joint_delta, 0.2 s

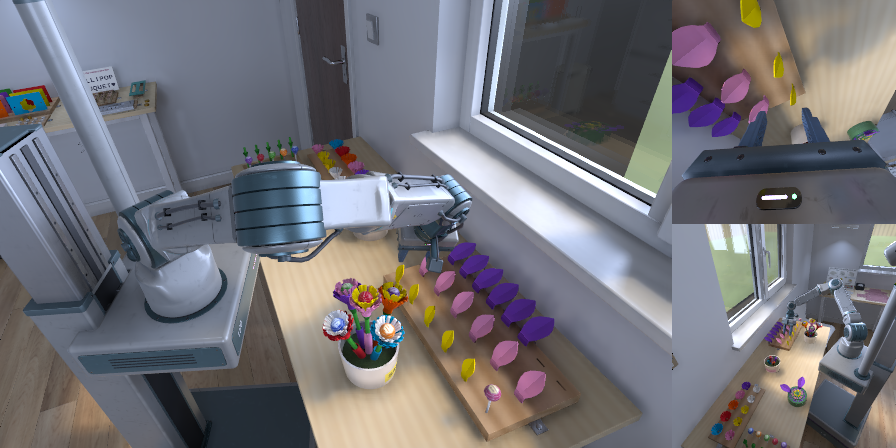R joints 45 62 66 104 -38 53 -57, 538 83 101, -14 40 -90, -99 -1 14, 50. Torso joints 521. Base. Camera 410 -601 704, -4 81 -59, 100 -1 -9

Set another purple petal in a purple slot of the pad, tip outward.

R511466439467535398661500 B500500500
